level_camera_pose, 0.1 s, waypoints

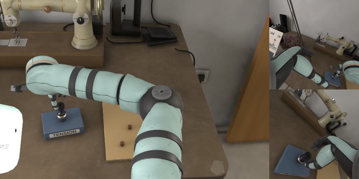R -195 636 680, 0 100 3, 11 -3 99, 43, tips 12 12 105, 20 67 106, 5 67 105. L -336 422 474, 59 57 57, 74 -10 -66, 81, tips 13 10 103, 18 -89 104, 3 -89 105. Base. Camera 1511, 3 65 76, 100 -4 0
R451659420500600503511497599043t500500500i500500500m500500500 L416605369559557557574490434081t500500500i500500500m500500500 B500500500

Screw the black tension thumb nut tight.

R451651414500598519502481598044t500499500i500501500
